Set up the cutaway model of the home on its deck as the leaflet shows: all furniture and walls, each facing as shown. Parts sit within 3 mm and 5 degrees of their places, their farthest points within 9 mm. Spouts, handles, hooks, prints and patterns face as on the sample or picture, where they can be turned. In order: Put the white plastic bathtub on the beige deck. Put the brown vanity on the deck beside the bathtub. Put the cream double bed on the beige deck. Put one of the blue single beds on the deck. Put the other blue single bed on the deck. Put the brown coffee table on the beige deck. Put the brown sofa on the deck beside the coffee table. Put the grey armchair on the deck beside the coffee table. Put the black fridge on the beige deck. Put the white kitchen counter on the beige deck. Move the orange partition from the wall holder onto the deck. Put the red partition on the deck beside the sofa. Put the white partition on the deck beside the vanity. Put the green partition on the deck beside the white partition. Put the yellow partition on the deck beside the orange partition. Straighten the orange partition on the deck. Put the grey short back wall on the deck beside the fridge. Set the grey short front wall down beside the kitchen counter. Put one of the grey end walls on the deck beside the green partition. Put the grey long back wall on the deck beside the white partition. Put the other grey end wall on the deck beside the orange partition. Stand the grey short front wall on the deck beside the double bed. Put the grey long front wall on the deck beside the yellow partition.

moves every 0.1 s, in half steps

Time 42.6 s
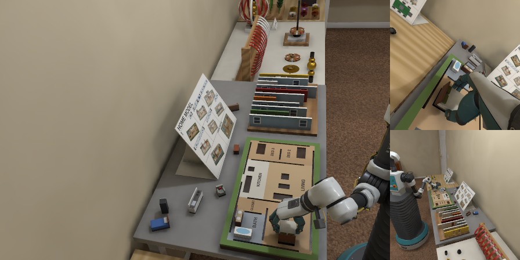C539 R548751422500600500404500527049t515514624i524577625m507577625r489543556l478542551e630742454

R501508502498502501500
R501520502
R504524502
R503518501498500501500
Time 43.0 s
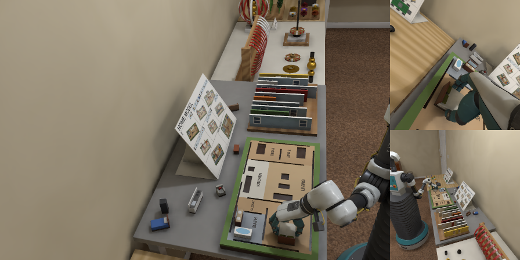C539 R548755422499600499404499528049t515514624i524577625m507577625r489543556l478542551e631743455

R503508501
R502500499
hold
hold
Rt503524496m499488497
hold
R502498499
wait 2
R502500499t501513499i499494500m500494499
Rt499500500i500499500m500499500
Rt500498500i500502500m500502500
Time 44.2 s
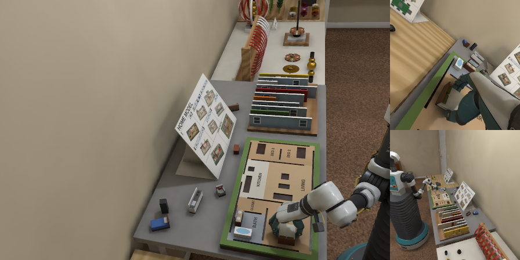C539 R548756422499600498404499528050t515512624i524577626m506578625r489543556l478542551e632743456

Rt500496500i500504500m500504500
Rt501491500i500511500m500511500r500499502l500499501
R503494501t501480500i500521500m500522500r501497503l501498505
R503478501i500519500m500520500r500498506l500499503
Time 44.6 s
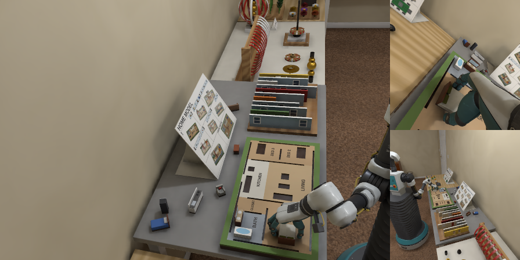C539 R548756422499600499404499528075t515501625i524591626m506591626r490541558l478541553e632743456

R501460502t500490499r500499504l501498503
R495434503r500500503l501498503
R486420512502498499500r500500502
R463424531500494500500r500500502
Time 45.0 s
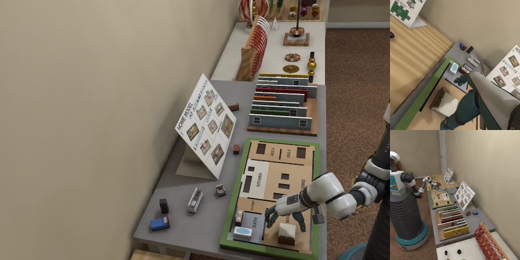C539 R546745423499600499404499528096t515491624i524602626m506603626r490540563l479538557e626741454

R440446554500492500500r500500502l500500501
R423470568500490500500r500500502l500500501
R418484571500490500500r500500502
R418494571500490500500l500501501
